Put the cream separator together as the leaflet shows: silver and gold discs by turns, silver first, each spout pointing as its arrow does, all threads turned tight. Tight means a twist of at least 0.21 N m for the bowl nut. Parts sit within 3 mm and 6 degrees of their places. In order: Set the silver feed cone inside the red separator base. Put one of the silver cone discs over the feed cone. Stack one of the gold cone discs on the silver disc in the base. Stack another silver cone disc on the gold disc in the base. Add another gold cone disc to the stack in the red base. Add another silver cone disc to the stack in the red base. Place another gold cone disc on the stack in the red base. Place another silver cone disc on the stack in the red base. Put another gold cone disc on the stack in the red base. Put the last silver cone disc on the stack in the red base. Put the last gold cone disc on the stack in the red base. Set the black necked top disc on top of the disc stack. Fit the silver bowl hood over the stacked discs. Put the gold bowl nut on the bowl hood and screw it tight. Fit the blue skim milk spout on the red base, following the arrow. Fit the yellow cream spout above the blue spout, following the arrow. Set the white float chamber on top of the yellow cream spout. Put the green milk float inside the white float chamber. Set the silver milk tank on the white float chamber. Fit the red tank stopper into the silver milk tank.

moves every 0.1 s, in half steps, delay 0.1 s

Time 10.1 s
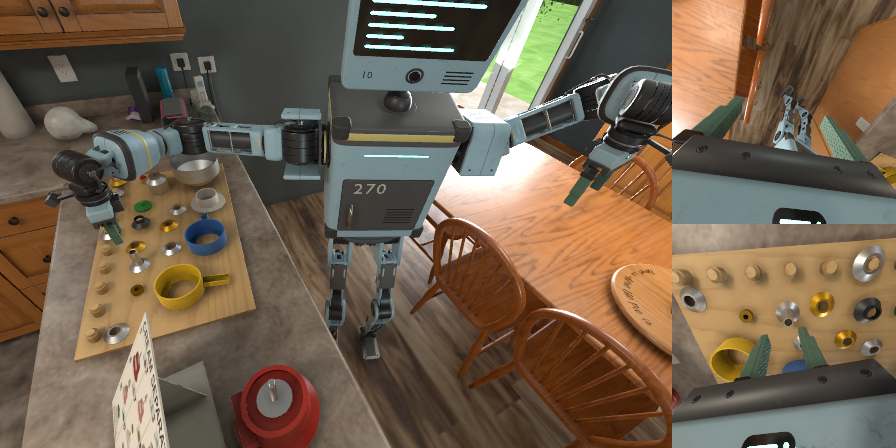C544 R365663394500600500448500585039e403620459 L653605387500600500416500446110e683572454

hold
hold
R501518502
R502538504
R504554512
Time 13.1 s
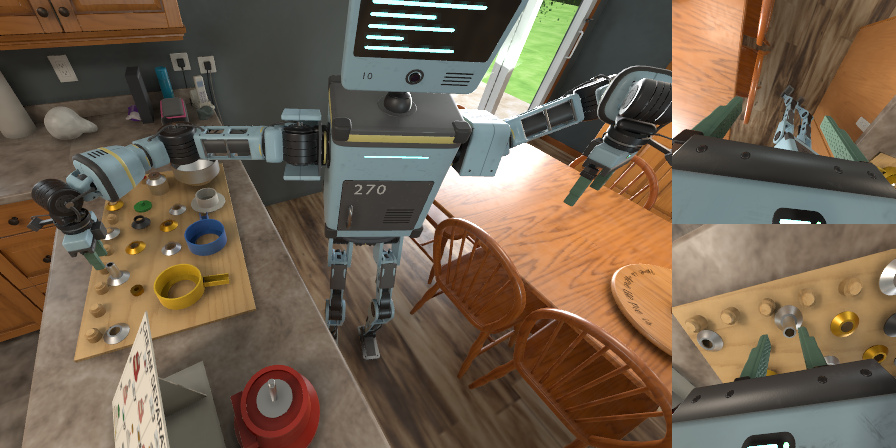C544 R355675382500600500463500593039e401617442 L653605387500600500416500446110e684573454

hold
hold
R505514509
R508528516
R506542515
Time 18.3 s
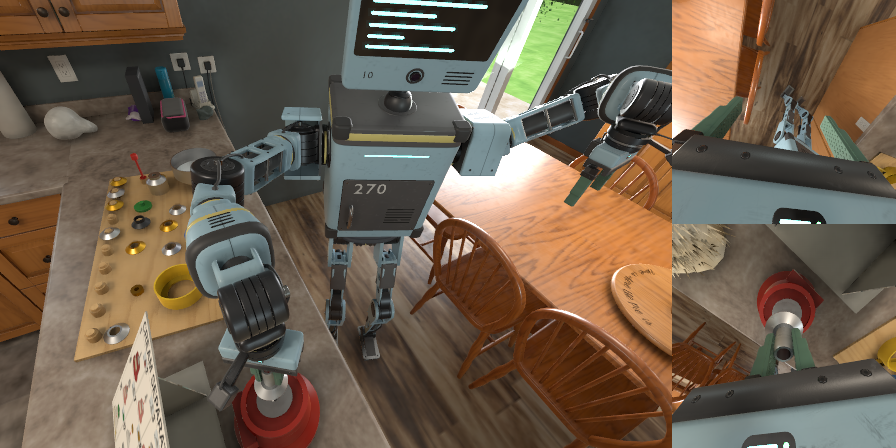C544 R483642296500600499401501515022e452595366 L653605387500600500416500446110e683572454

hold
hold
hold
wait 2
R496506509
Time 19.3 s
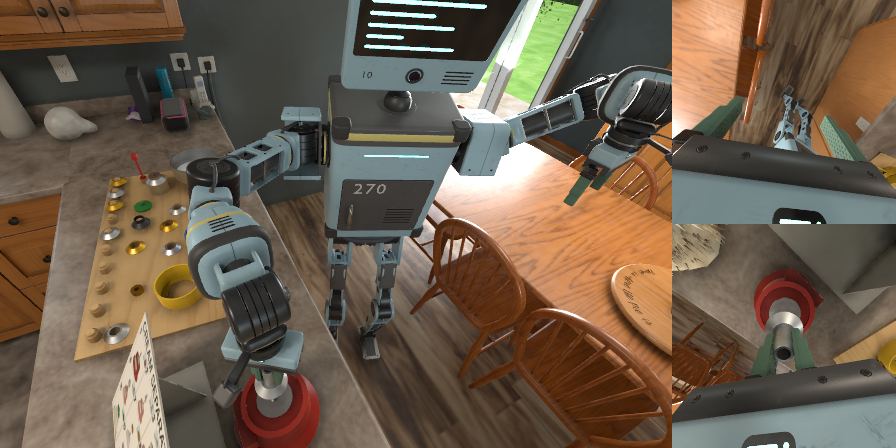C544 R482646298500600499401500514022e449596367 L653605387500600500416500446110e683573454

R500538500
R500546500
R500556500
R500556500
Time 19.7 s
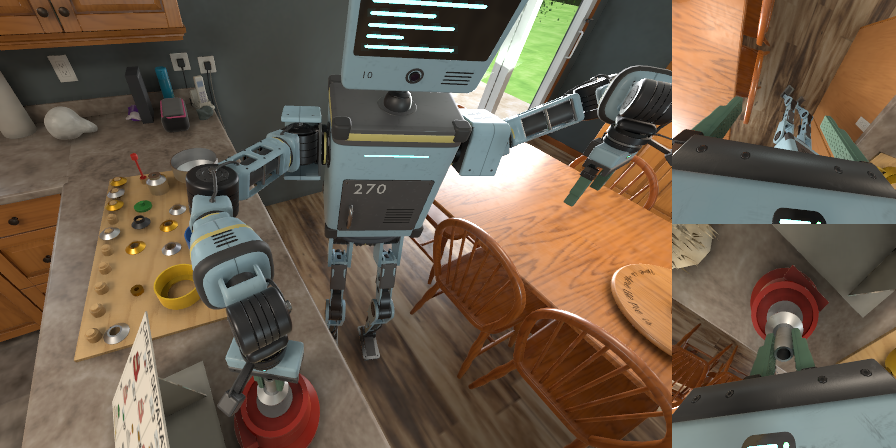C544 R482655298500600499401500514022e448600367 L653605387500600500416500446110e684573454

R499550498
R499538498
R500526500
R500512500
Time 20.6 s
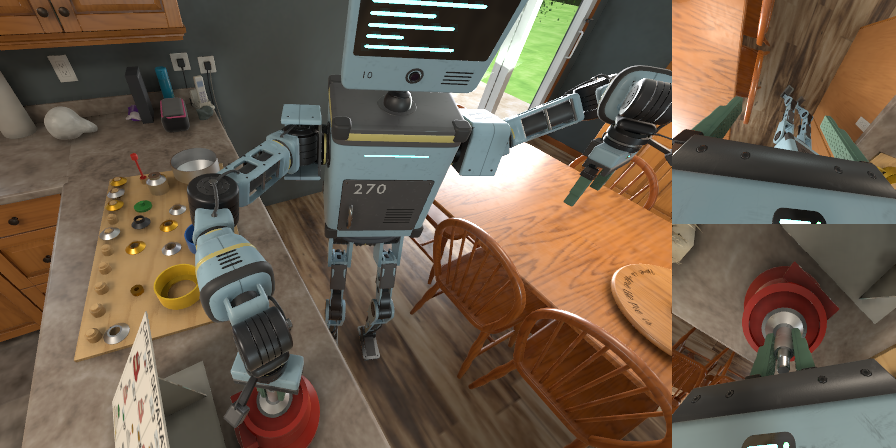C544 R482666298500600499401500514022e448606367 L653605387500600500416500446110e683573454

hold
hold
R500488500
R500470500
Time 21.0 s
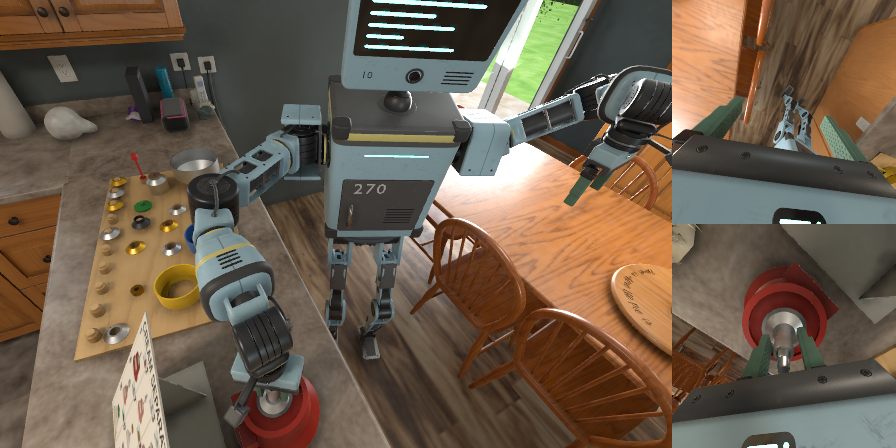C544 R482666298500600499401500514036e448606367 L653605387500600500416500446110e683573454

R500442500
R501414502
R493404504500502500500
R480412508
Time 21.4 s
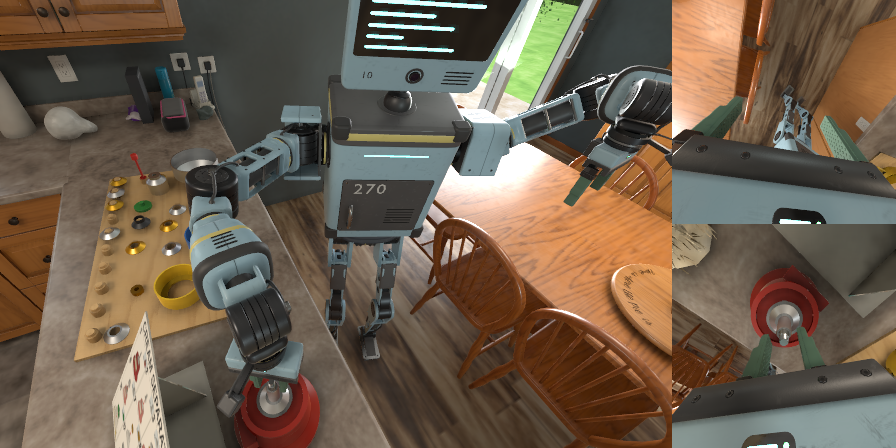C544 R482651298500600499401500514036e448601367 L653605387500600500416500446110e683573454

R453428517502508499500
R418440529502516499500
R396452538500520500500
R384462541500526500500e428484553
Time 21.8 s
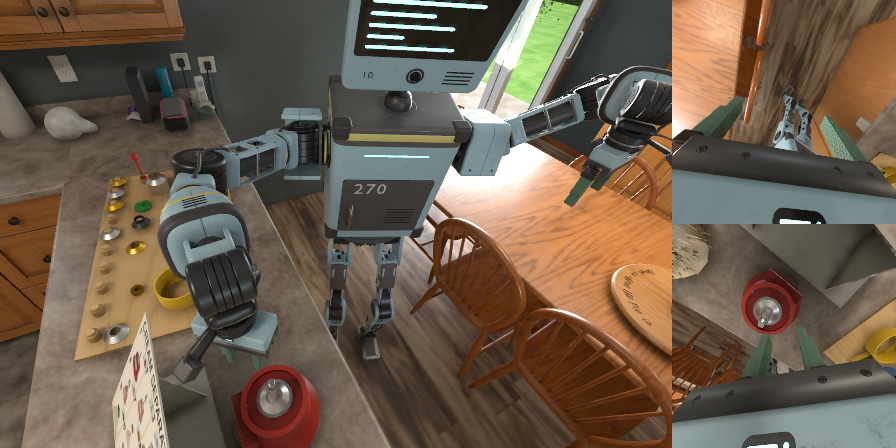C544 R469636303500600499403500523036e442594372 L653605387500600500416500446110e683573454

R382470542502530499534
R382474542503532501500
R382476542501534502500
R381480543500536500500
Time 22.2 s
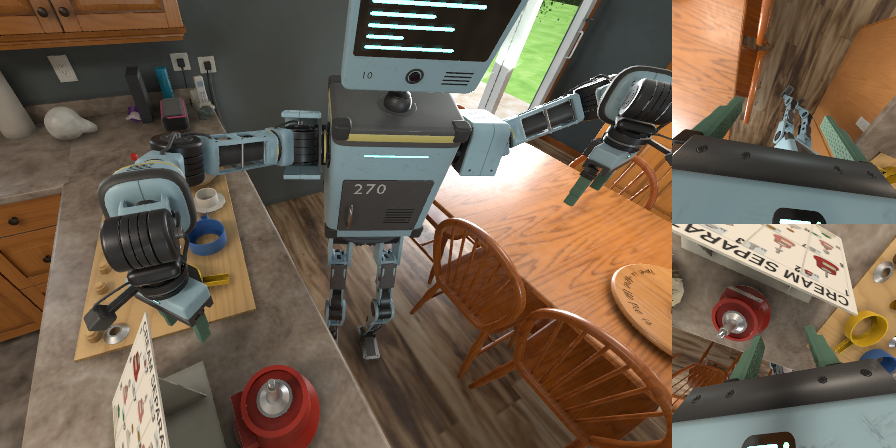C544 R444629312500600499410500544065e427592384 L653605387500600500416500446110e684573454

R381486543502538499500
R381490543500538500500
R394496539500534500500
R413502531500528500500
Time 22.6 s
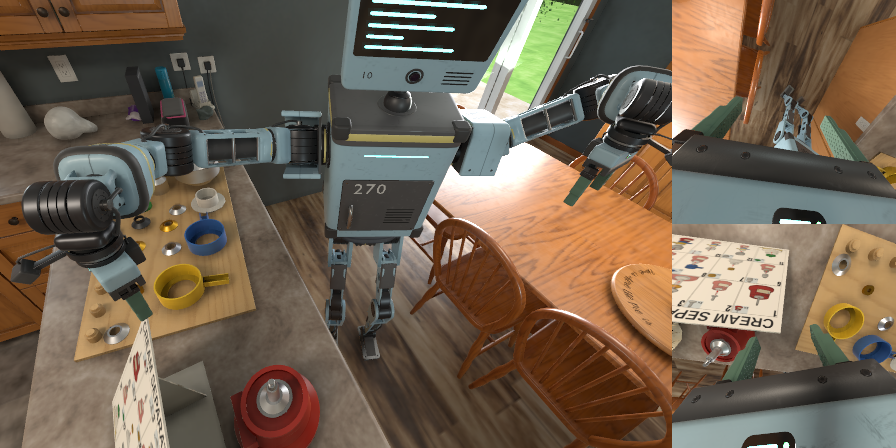C544 R421627321500600499424501565070e418594395 L653605387500600500416500446110e684573454

R429522523501520502500
R437552521501518502500
R437580521500518500500e475528531
R433596523500518500500e476530532
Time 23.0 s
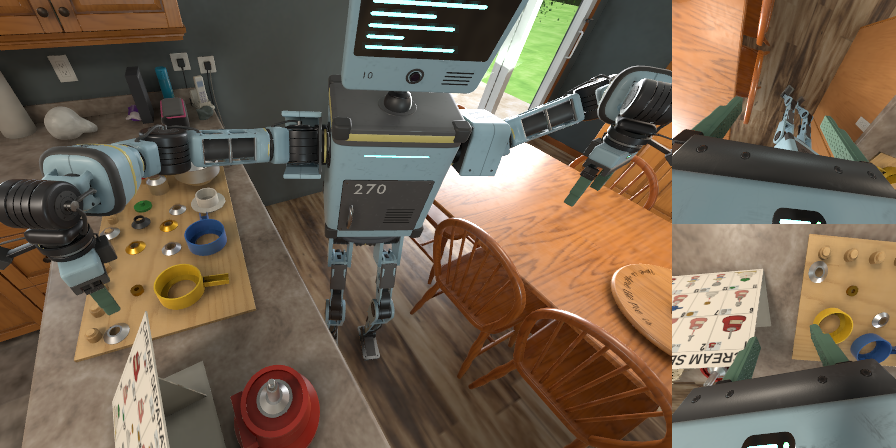C544 R403634328500600500438500579070e413598401 L653605387500600500416500446110e684573454

R431604524500516500500
R431606524500516500500
R433606523500514500500
R435608522500512500500
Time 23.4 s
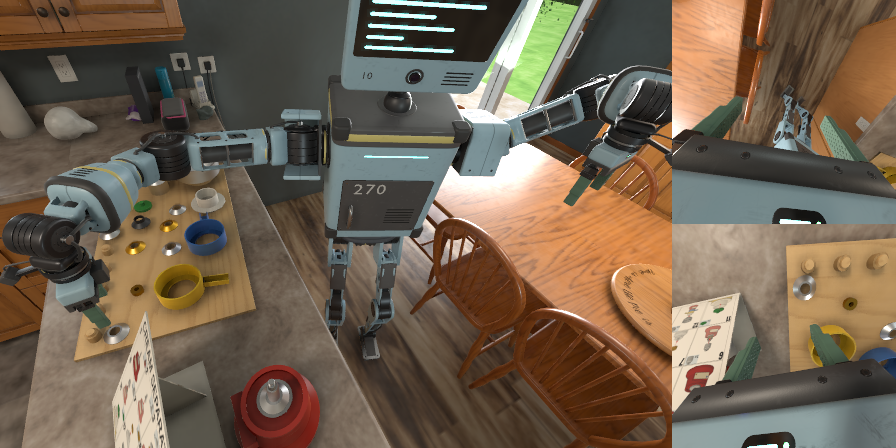C544 R388657334500600500449500586070e408605407 L653605387500600500416500446110e684573454

R442608518500510500500
R450606517498508501500
R465588511498506501500
R483562506
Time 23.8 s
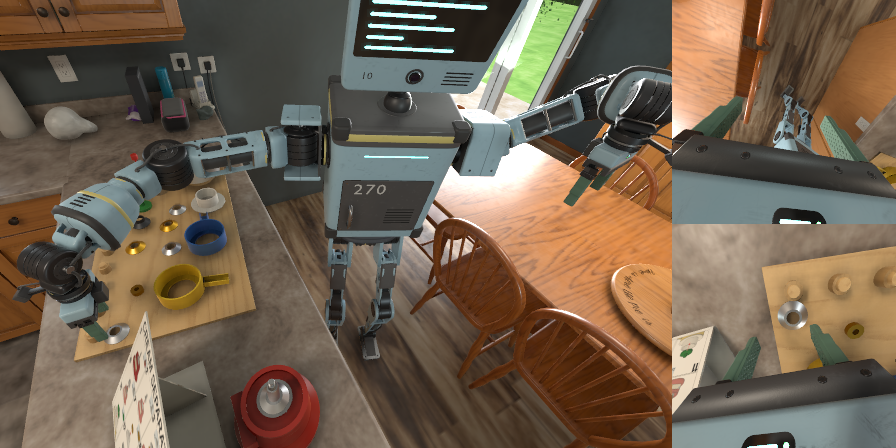C544 R376680339500600500455500589070e408612407 L653605387500600500416500446110e684573454

R496536502
R500518500
hold
hold
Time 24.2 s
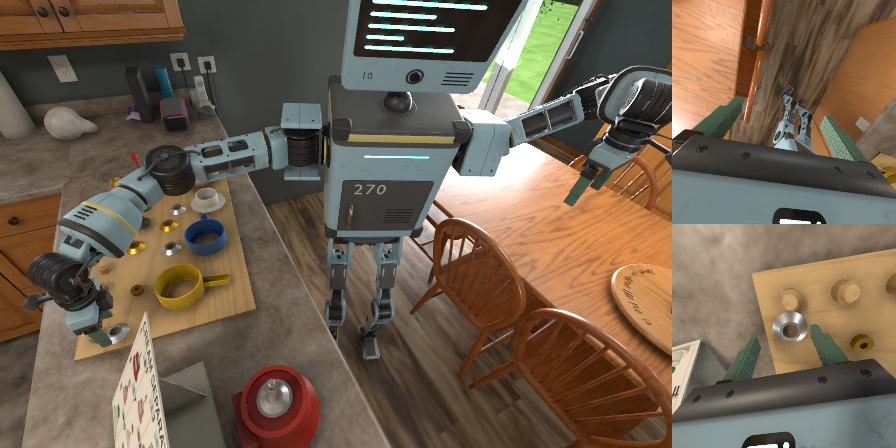C544 R375687339500600500455500590070e409615406 L653605387500600500416500446110e684573454

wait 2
R502514508
R502528517
R502534517
R500534509
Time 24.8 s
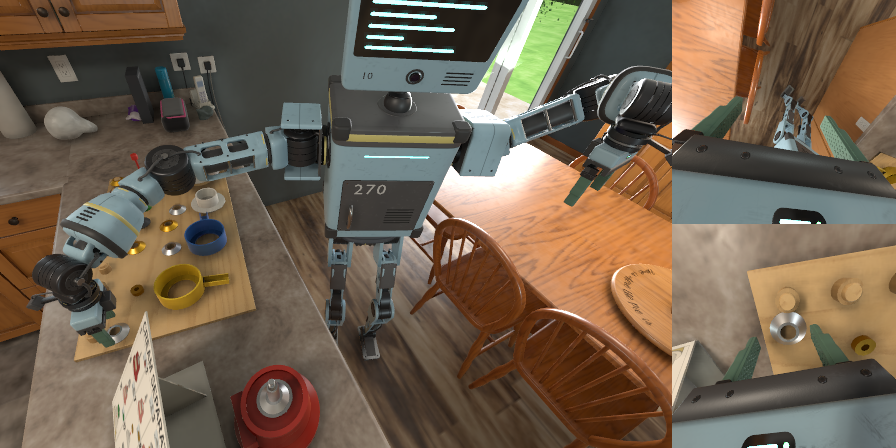C544 R375690341500600500455500589070e408616407 L653605387500600500416500446110e684573454

R501530502
R502524499
hold
R500506500
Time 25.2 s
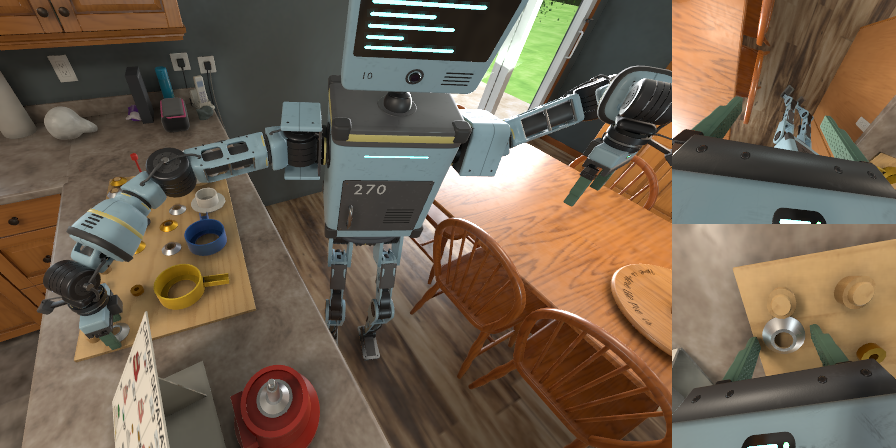C544 R375696342500600500455500589070e408617407 L653605387500600500416500446110e684573454

hold
hold
hold
R500506500500500500482
hold
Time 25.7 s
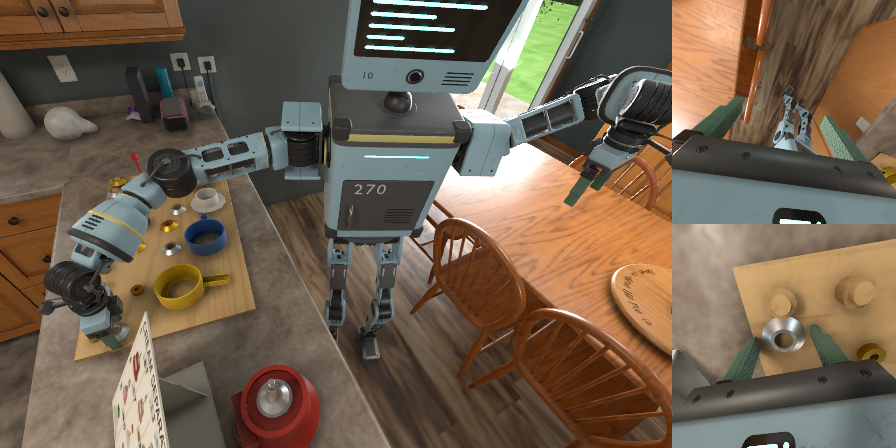C544 R375696342500600501455499589070e409618406 L653605387500600500416500446110e684573454

R501506497497500499500
hold
R501494497
R501472497497500499496
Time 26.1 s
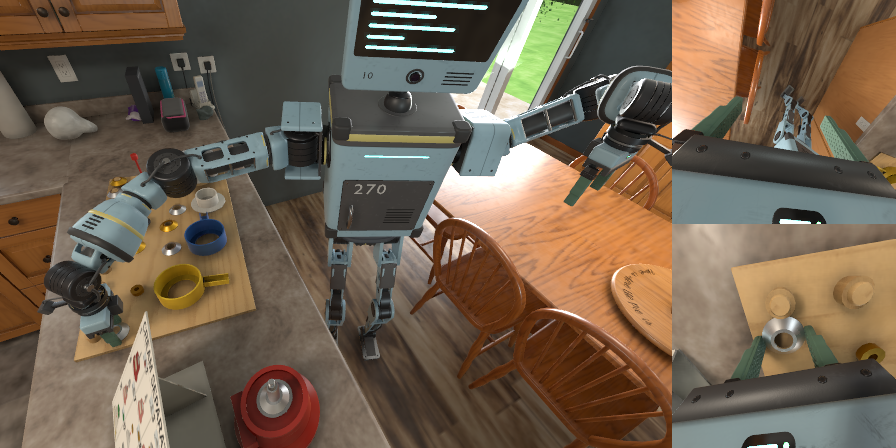C544 R375696342500600501455499589055e409618406 L653605387500600500416500446110e684573454

R504438498e489476519
R511406499e489466519
R525388492502496499500
R544384484502492499500
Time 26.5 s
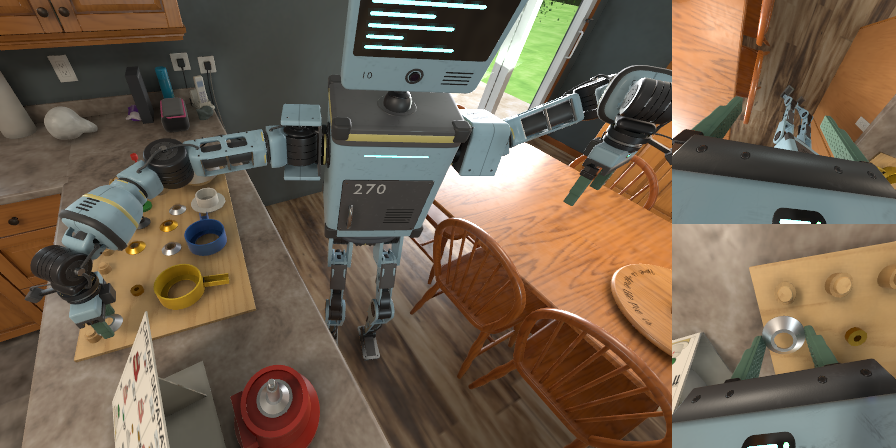C544 R377681341500600499455501589055e407613410 L653605387500600500416500446110e683573454

R561384478502490499500
R570386475502488499500
R574390473500486500500
R575390471500484500500
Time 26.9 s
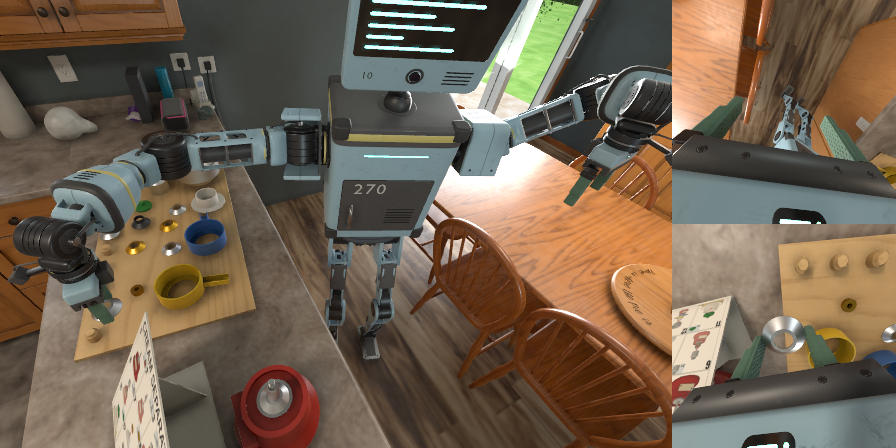C544 R390656336500600500448500585055e407607411 L653605387500600500416500446110e683573454

R577392470502482499500
R579396471502482499500e527456457
R578412471500482500500e528456463
R569436473500482500500
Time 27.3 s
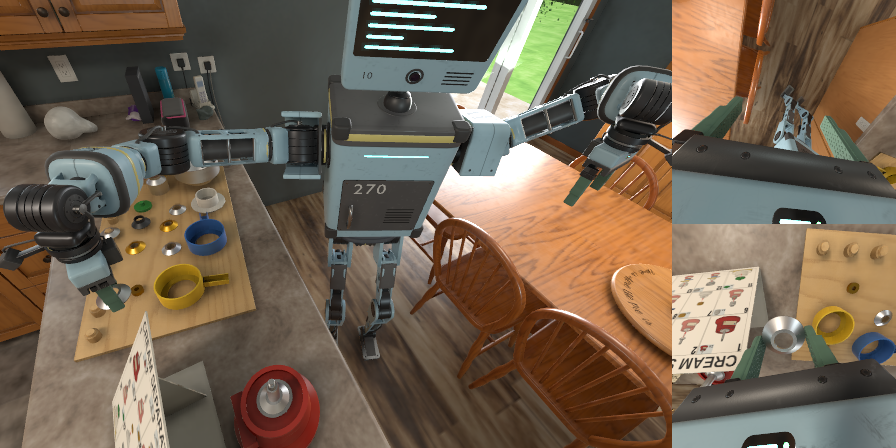C544 R405635330500600500438500579055e411599403 L653605387500600500416500446110e683573454

R577466470500478500500
R594494463500474500500
R610510457500468500500
R619520452500466500500
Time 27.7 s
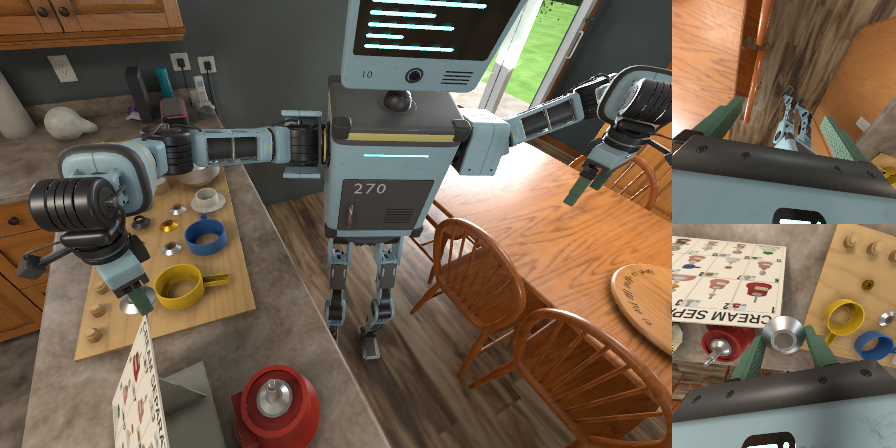C544 R425627321500600500424500565055e417594395 L653605387500600500416500446110e683572454

R622528453500466500500
R624534452499466498500e553496446
R622540453499468498500e559498445
R620542454500470500500
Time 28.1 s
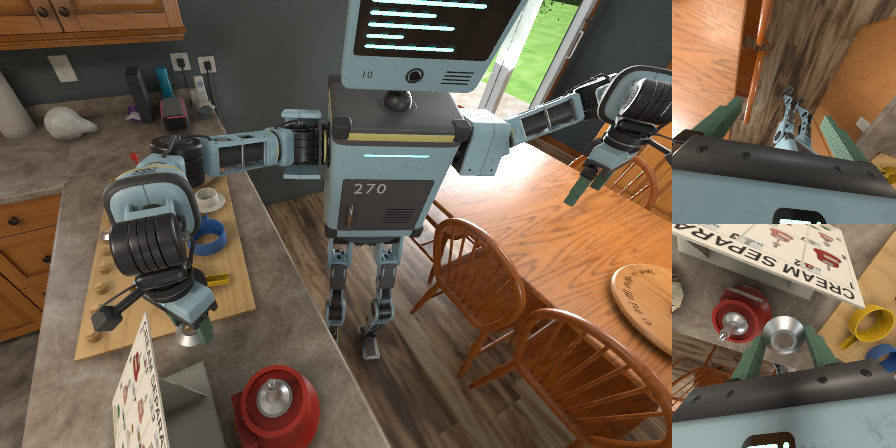C544 R451633310500600500410500543055e427593383 L653605387500600500416500446110e683572454

R616544454500474500500
R610546457500480500500
R588544466498484501500
R556534478497490499500
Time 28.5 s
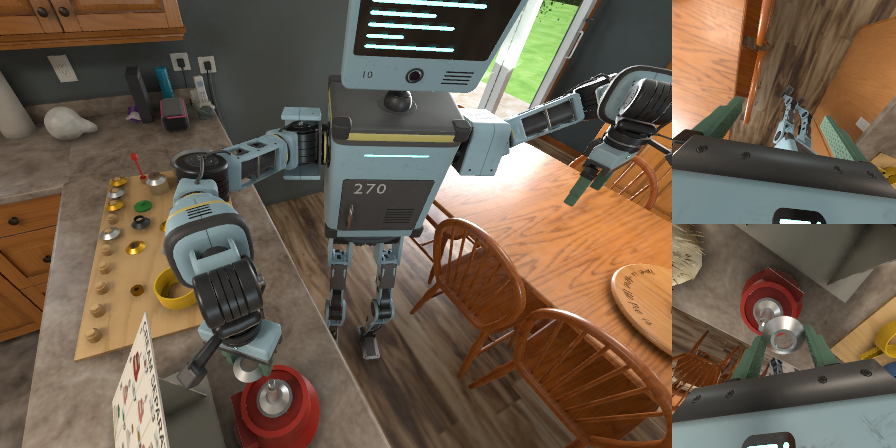C544 R476643300500600501404500526055e443595371 L653605387500600500416500446110e683572454

R529522490499496498500
R513512495
hold
R502502499
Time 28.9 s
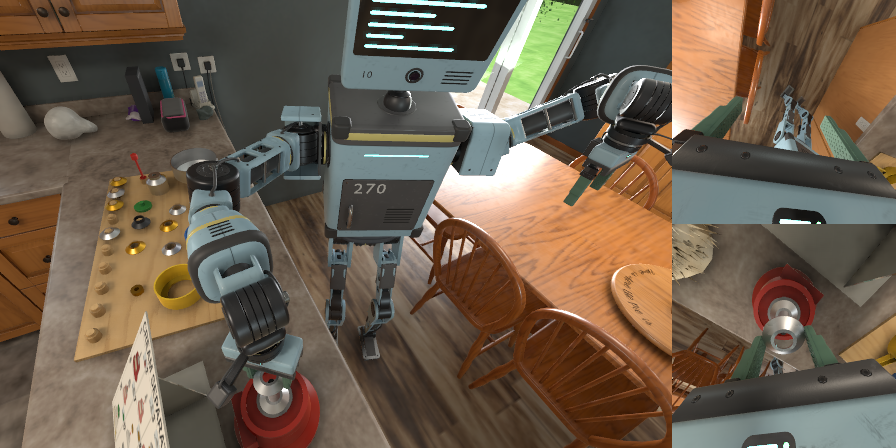C544 R482647298500600500403500523055e449598367 L653605387500600500416500446110e683572454

hold
hold
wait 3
R500510500
R498520501
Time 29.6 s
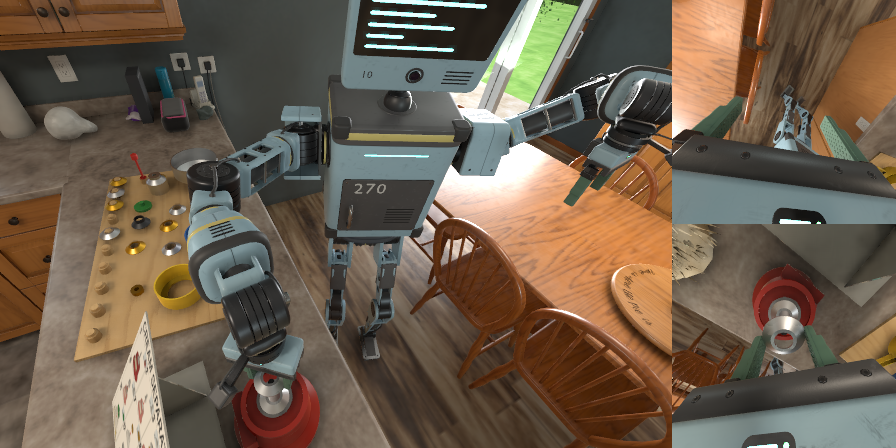C544 R482647298500600500403500523055e449598367 L653605387500600500416500446110e683572454

R498526501
R499526498
R501532497
R500540500
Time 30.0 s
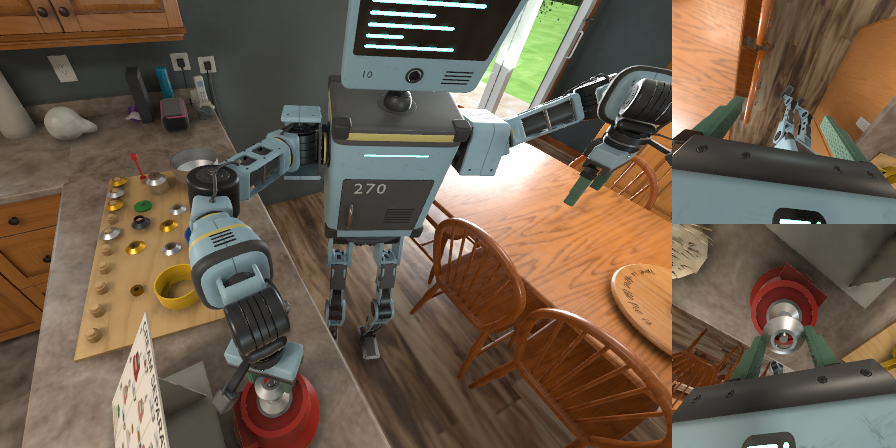C544 R482653298500600500403500523055e449600367 L653605387500600500416500446110e683572454

R500548500
R499552498
R500550500
R500544500
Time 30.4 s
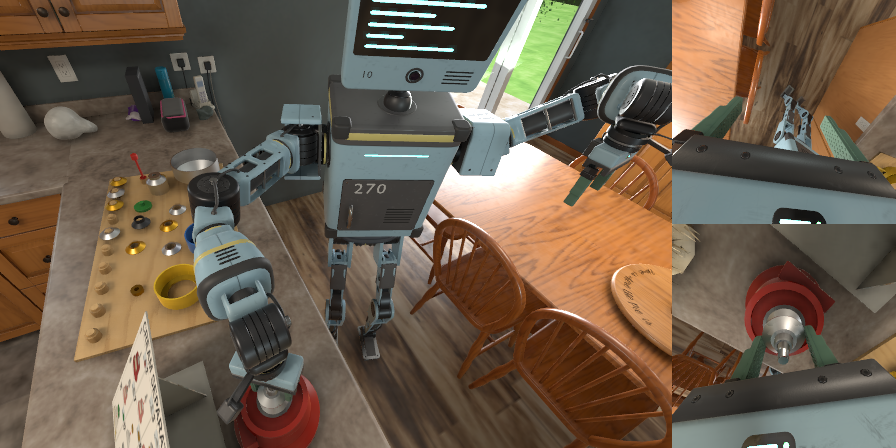C544 R482664298500600500403500523055e448605366 L653605387500600500416500446110e683572454

R500534500
R500522500
R500510500
R500504500
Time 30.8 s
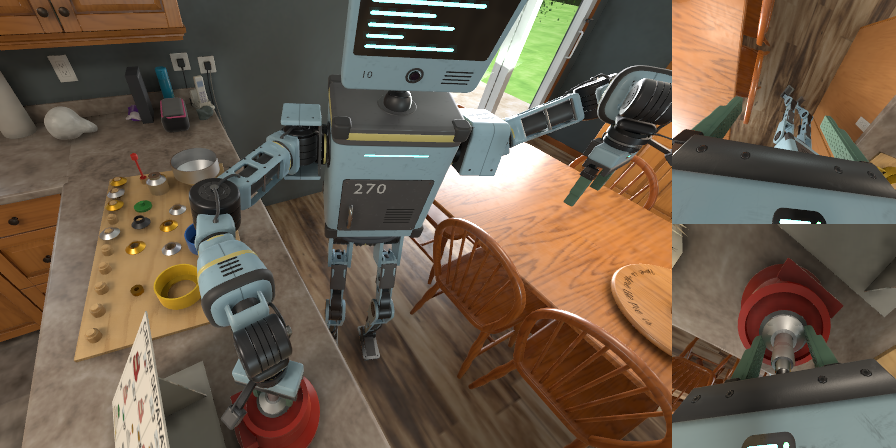C544 R482670298500600500403500523055e448609366 L653605387500600500416500446110e683572454

hold
hold
R500500500500500500513
hold
hold
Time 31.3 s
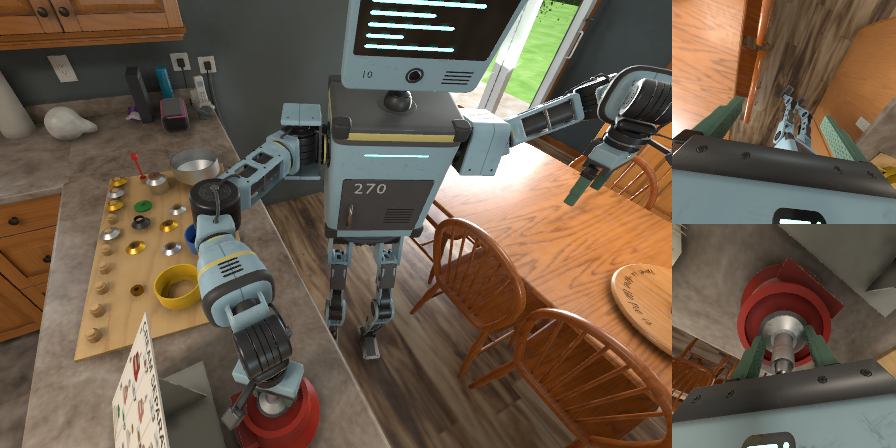C544 R482670298500600500403500523056e448609366 L653605387500600500416500446110e683572454

hold
R500496500
R500478500
R498454501
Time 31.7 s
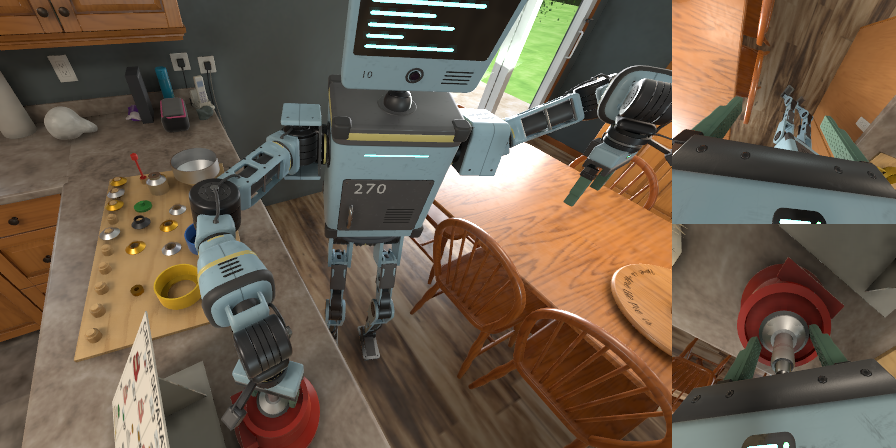C544 R482670298500600500403500523068e448609366 L653605387500600500416500446110e683572454

R496422505
R489400510e491448509
R473394523500504500500
R455408539500508500500
